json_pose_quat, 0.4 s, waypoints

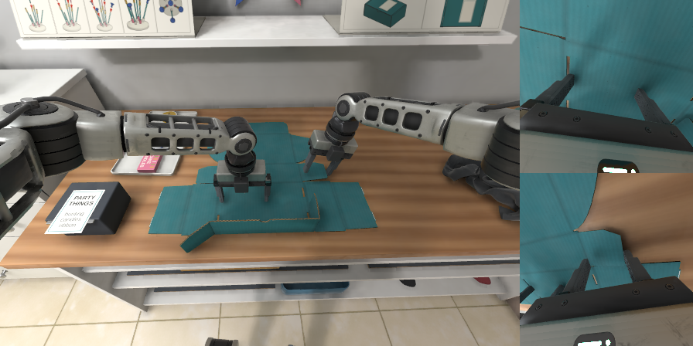R 564 -134 30, -2 19 -98, 9 -98 -19, 61. L 461 73 15, 1 0 -100, 9 -100 0, 110. Base. Head 4 48. Camera 117 5 496, 67 5 -74, 7 -100 0
{"right": {"position": [0.564, -0.134, 0.030], "rotation": [0.095, -0.994, -0.047, 0.004], "gripper": 0.061}, "left": {"position": [0.461, 0.073, 0.015], "rotation": [0.000, -0.999, -0.047, -0.003], "gripper": 0.110}, "base": [0.000, 0.000, 0.000], "head": [0.072, 0.837]}

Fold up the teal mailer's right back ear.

{"right": {"position": [0.562, -0.107, 0.061], "rotation": [0.143, -0.988, -0.052, 0.008], "gripper": 0.060}, "left": {"position": [0.460, 0.073, 0.003], "rotation": [-0.001, -0.999, -0.043, -0.001]}}
